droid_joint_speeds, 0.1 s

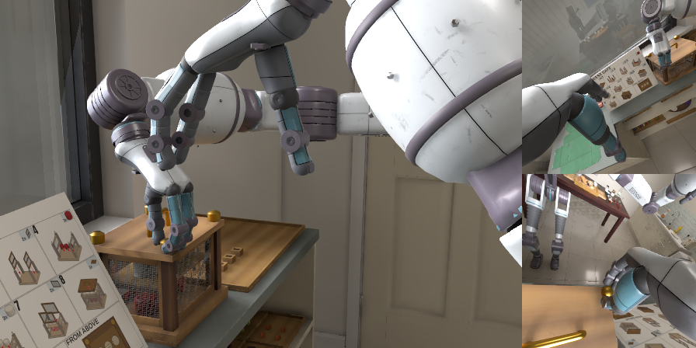R joints 116 -1 -78 59 118 -96 -86, 701 231 191, 3 0 -100, -86 50 -3, 24, tips 21 36 153, 34 80 154, 9 80 154. L joints 12 79 65 120 90 -103 19, 460 547 410, 0 1 -100, -100 2 0, 119, tips 21 14 152, 30 -130 154, 6 -130 154. Torso joints 427. Base. Camera 230 1171 543, 30 -93 -23, -95 -31 0

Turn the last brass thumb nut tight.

[-0.03, 0.16, 0.02, 0.25, -0.07, 0.35, 0.61, 0.85, 0.000, 0.000, 0.000, 0.000, -0.012, 0.000, 0.000, -0.014, 0.000, 0.00, -0.01, 0.00, -0.01, 0.00, 0.00, -0.01, 0.00, 0.000, 0.000, 0.000, 0.000, 0.000, 0.000, 0.000, 0.000, 0.000, 0.000, 0.000, 0.000, 0.00]
